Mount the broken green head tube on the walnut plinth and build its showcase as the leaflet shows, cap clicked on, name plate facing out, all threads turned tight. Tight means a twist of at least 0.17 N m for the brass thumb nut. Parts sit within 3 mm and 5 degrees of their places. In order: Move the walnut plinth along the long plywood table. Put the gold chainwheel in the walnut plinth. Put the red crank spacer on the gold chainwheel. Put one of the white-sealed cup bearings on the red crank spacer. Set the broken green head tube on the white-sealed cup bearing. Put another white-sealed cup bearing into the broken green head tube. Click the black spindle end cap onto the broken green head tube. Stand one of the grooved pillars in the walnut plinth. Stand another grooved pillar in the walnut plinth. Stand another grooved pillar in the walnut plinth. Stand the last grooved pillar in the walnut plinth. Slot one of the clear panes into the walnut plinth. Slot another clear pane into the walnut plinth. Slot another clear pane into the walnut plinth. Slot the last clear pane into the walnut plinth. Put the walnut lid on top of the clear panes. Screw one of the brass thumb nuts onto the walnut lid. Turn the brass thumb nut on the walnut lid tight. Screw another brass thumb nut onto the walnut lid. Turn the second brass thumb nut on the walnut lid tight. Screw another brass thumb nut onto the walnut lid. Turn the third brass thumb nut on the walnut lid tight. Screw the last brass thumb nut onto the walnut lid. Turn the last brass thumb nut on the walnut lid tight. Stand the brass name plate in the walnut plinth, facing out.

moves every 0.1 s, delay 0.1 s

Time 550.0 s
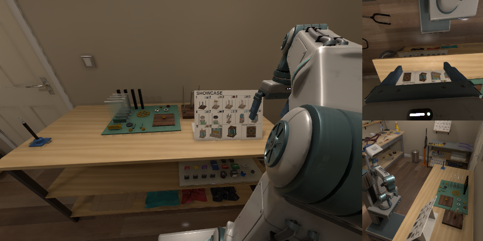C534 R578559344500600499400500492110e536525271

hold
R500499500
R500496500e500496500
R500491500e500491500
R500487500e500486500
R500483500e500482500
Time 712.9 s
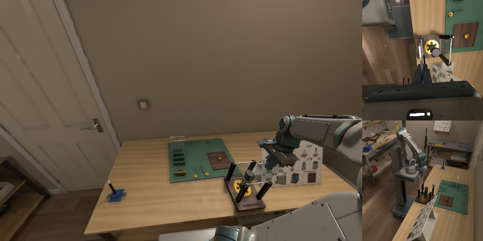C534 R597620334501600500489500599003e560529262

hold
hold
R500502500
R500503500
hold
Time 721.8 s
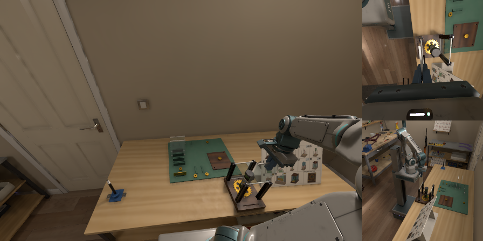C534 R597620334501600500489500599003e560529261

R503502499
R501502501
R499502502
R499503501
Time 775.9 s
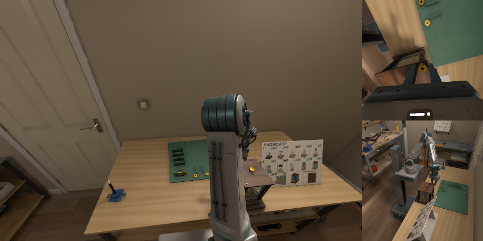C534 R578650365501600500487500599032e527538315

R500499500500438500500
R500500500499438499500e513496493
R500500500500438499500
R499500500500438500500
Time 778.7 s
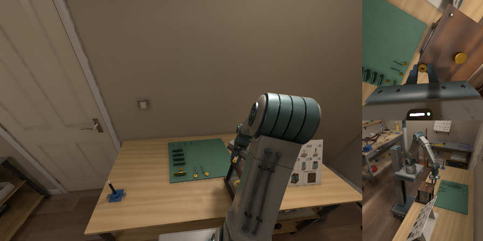C534 R578650365501600499543499410023e548534305

R500500500500559500500
R500500500501559500500
R500500500501559500500e486501505
R500500500500559500500
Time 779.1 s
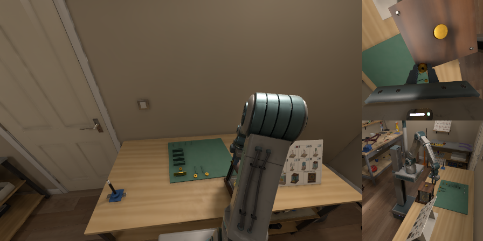C534 R577650365500600500461500408023e543534307

R500500500500559500500
R500500500500559500500
R500500500500558500500
R500500500500558500500
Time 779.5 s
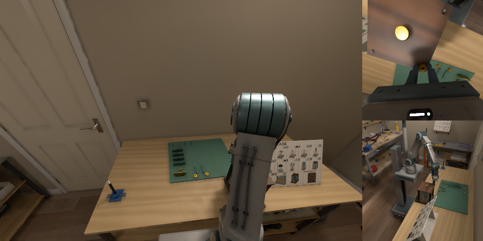C534 R578649365501600500405500468023e539535309

R500500500500559500500
R500500500500559500500
R500500500500559500500
R500500500500559500500e483504508
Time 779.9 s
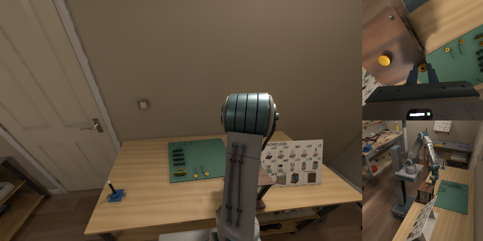C534 R578649365500600499414501550023e534536311

R500500500500559500500
R500500500500559500500
R500500500501559500500
R500500500500559499500
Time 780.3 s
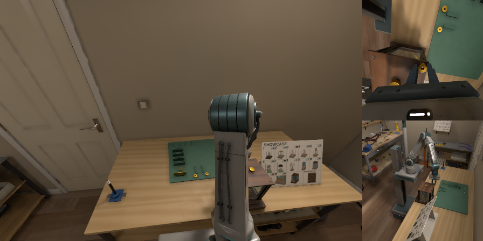C534 R577649365500600500481500598023e527538315

R500500500500559500500
R500500500500559500500e478510512
R500500500500558500500
R500500500500558500500
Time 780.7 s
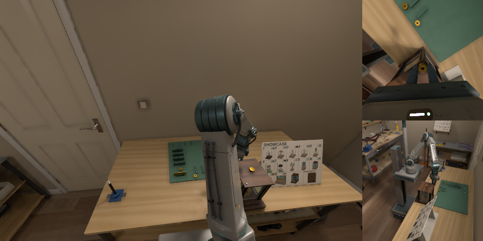C534 R577649365500600500561500579023e519542320

R500500500500559499500
R500500500500559499500
R500500500500559500500e476519516
R500500500501559500500
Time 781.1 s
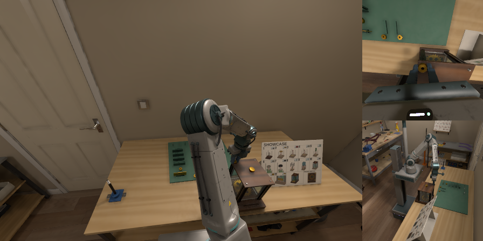C534 R577649365500600499600500506023e510549326

R500500500500559499500
R501500500500558500500
R501500500500558500500
R501500500500555500500
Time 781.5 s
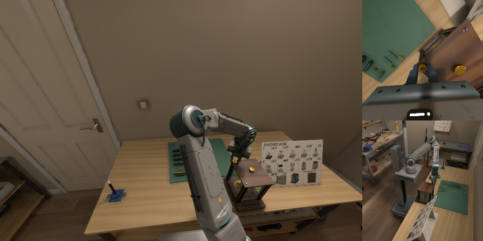C534 R577650365500600500571500430023e502558332

R501500500500536499500
Re494509505
R500500500500502500500
hold
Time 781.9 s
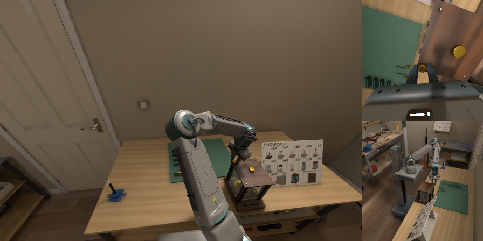C534 R577650365501600500545499411023e499562335

R500500500500500500510
R500500500500500500508
R501500500500495500500
R501500500500475500500
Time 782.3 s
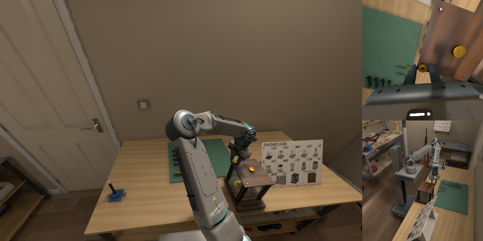C534 R577650365501600500547499412031e499562334

R500500500500453500500
R500500500500441500500
R500499499499438500500
R500499500499437500500
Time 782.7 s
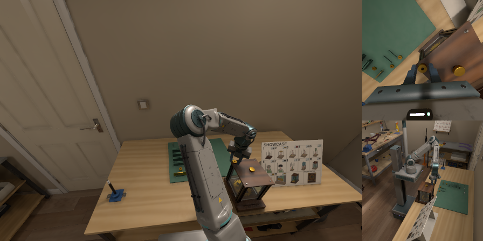C534 R578650365501600499595499469031e506553329

R500500500500438500500
R500500500500438500500e520482485
R500500500500438500500
R499499500500438500500
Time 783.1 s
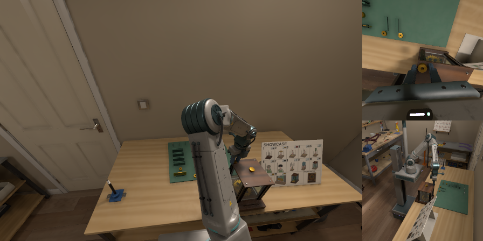C534 R578650365501600499583500555031e515545322

R500499500500438500500
R500500499500438500500
R500500500500439500500
R500500500500439500500
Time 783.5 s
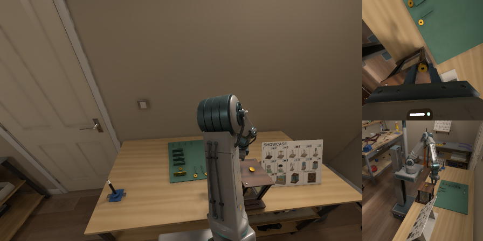C534 R577650365501600500509500600031e525539316

R500499500499438500500
R500500500499438500500e515495492
R500500500500438500500
R500500500500438500500
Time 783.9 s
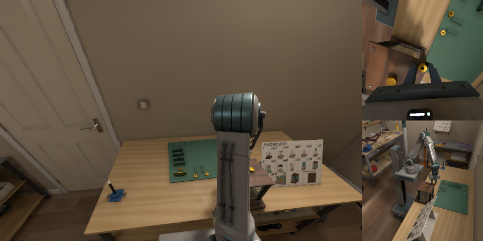C534 R578650365501600500428501570031e532537312

R500499499500438500500
R500500500500438500500
R500500500499438500500
R500500500499438500500
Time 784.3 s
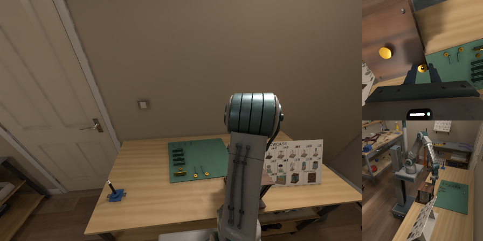C534 R578650365501600500401501488031e538535309

R500500500500438500500
R500500500500439500500
R500500500500439500500e508498496
R500500500500438500500
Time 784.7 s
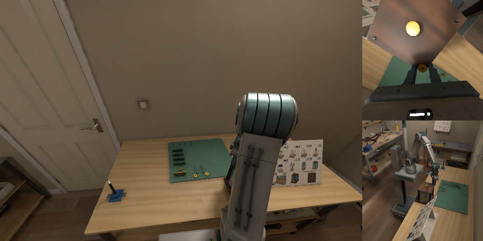C534 R578650365501600499447500415031e543534307

R500500500500438500500
R500500500500438500500
R500500500500438500500
R500500500500438500500
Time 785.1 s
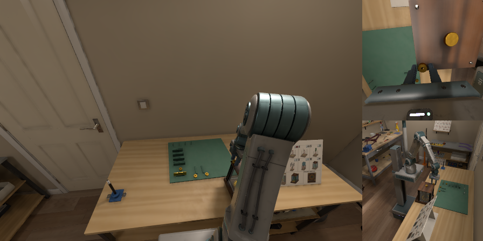C534 R577650365501600500533499406031e547534305

R500500500500441500500
R500499500500458500500
R500500500500477500481
R499500500500491500500
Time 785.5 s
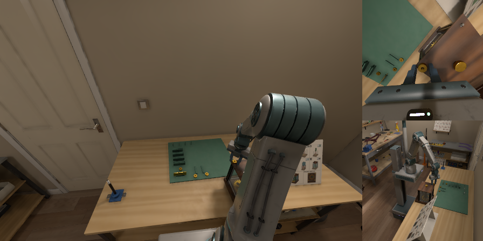C534 R577650365501600500582499443024e550534304

hold
hold
R500500500500504500500
R500500500500523500500
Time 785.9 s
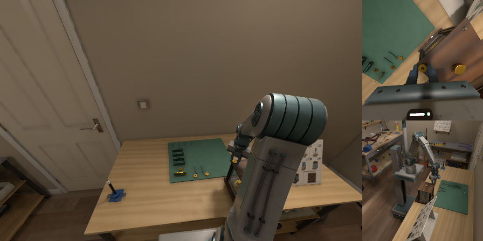C534 R577650365501600500582499443023e550534304

R500500500500545500500
R500500500500557500500
R500500500501559500500
R500500500501559500500e487500505
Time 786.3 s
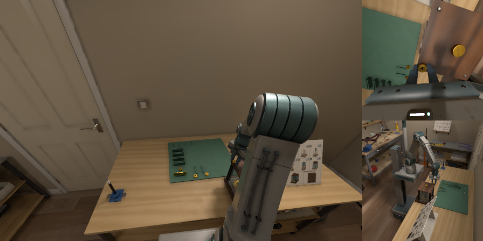C534 R578650365501600499523499403023e547534305

R500500500501559500500
R500500500500559500500
R500500500500559500500
R500500500501559500500
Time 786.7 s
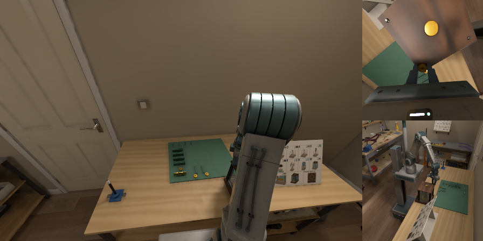C534 R578650365501600499442500418023e542535307

R500500500501559500500
R500500500500559500500
R500500500500559500500
R500500500500559500500e485503507
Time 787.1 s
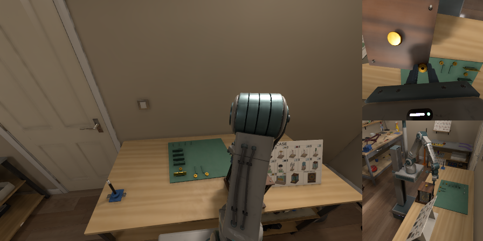C534 R578650365501600500401501489023e538535309

R500500500500559500500
R500500500500559500500
R500500500500559500500
R500500500500559500500
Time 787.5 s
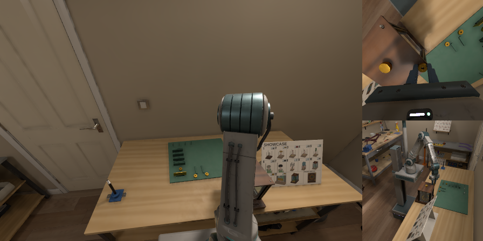C534 R578650365501600499427501568023e532537312

R500500500501559500500
R500500500501559500500e481506510
R500500500500559500500
R500500500500558500500
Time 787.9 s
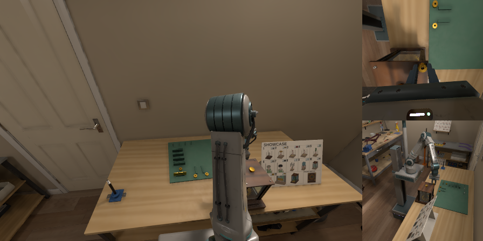C534 R578650365501600499503500600023e525539317

R500500500500558500500
R500500500500559500500
R500500500500559500500
R500500500500559500500e476516514
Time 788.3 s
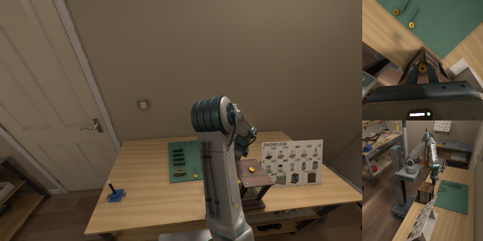C534 R577650365500600500577500564023e517544321

R500500500500559500500
R500500500500559499500
R500500500500559499500
R500500500500559500500
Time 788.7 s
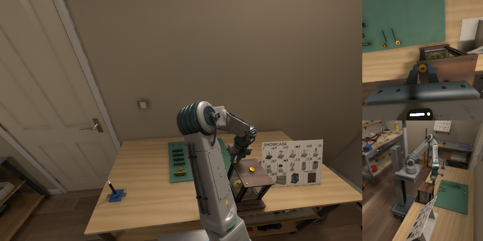C534 R577650365500600500599500485023e507551327

R501500500500559500500
R501500500500558500500
R501500500500555499500e482525515
R501500500500535499500
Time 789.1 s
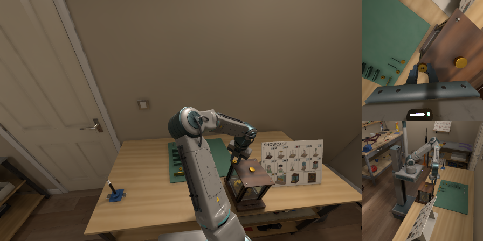C534 R577650365500600500556499417023e500560334

R501500500500514499500
hold
hold
R501500500500499500510
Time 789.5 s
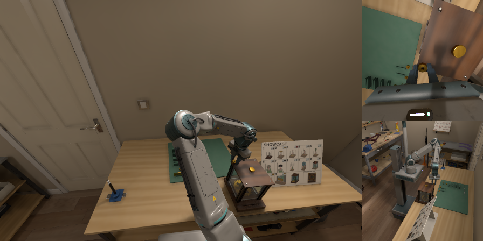C534 R577650365501600500545499411023e499562335

R501500500500500500508
R500500500500496500500
R499500500500476500500
R500500500500455500500
